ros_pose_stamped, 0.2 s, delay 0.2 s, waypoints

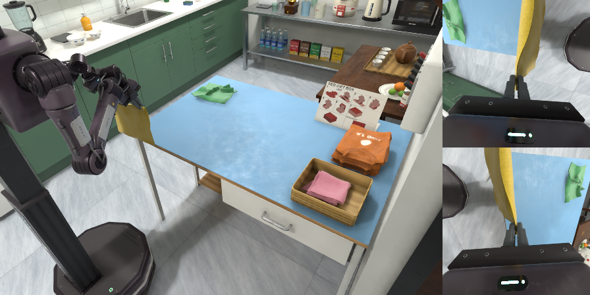R 424 -117 1061, 43 0 -90, 90 0 43, 4. L 425 105 1060, 42 0 -91, -91 0 -42, 6. Base. Camera -264 -1130 1739, 60 49 -63, 59 -81 -6
right_pose: {position: {x: 0.4241, y: -0.1166, z: 1.0611}, orientation: {x: 0.690, y: 0.690, z: 0.155, w: 0.155}}
right_gripper: {position: 0.0043}
left_pose: {position: {x: 0.4246, y: 0.1053, z: 1.0601}, orientation: {x: -0.690, y: 0.691, z: -0.153, w: 0.154}}
left_gripper: {position: 0.0057}
base: {forward: 0.0000, left: 0.0000, turn_left: 0.000}

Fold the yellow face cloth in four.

right_pose: {position: {x: 0.4381, y: -0.1188, z: 1.0111}, orientation: {x: 0.690, y: 0.689, z: 0.156, w: 0.160}}
right_gripper: {position: 0.0016}
left_pose: {position: {x: 0.4385, y: 0.1032, z: 1.0201}, orientation: {x: -0.690, y: 0.688, z: -0.161, w: 0.160}}
left_gripper: {position: 0.0072}
base: {forward: 0.0001, left: 0.0002, turn_left: 0.000}
